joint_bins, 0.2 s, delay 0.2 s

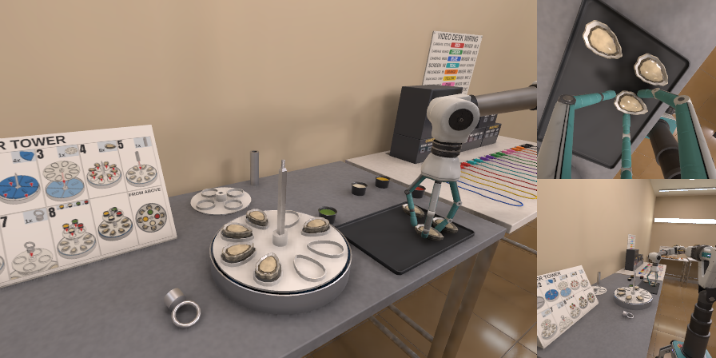R joints 89 85 -101 120 -98 78 50, 358 -356 845, 0 0 -100, -97 24 0, 48, tips 0 -30 199, 27 15 200, -27 15 200. Torso joints 341. Base. Camera 185 405 1253, 65 -65 -38, -70 -71 1

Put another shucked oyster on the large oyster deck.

131 129 131 130 131 133 126 43 128 129 128 127 127 128 129 127 128 128 128 128 128
